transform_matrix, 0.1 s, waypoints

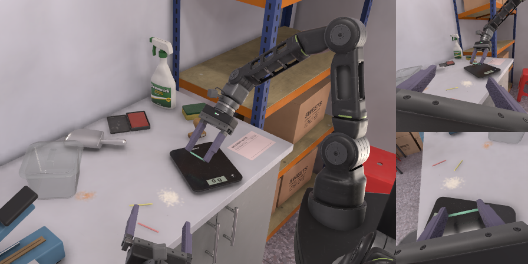R 470 -266 77, 45 56 -69, 79 -62 1, 64. L 524 127 172, 8 -99 -7, -93 -5 -36, 110. Camera 412 804 861, 5 -83 -55, -100 -8 4
right matrix: 0.424 0.788 0.446 0.470 0.550 -0.616 0.564 -0.266 0.719 0.006 -0.695 0.077; gripper: 0.064
left matrix: -0.359 -0.930 0.081 0.524 -0.093 -0.051 -0.994 0.127 0.929 -0.365 -0.068 0.172; gripper: 0.110

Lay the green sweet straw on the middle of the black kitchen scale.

right matrix: 0.436 0.778 0.452 0.427 0.542 -0.628 0.559 -0.288 0.719 0.001 -0.695 0.060; gripper: 0.063
left matrix: -0.360 -0.929 0.082 0.524 -0.095 -0.051 -0.994 0.127 0.928 -0.366 -0.069 0.172
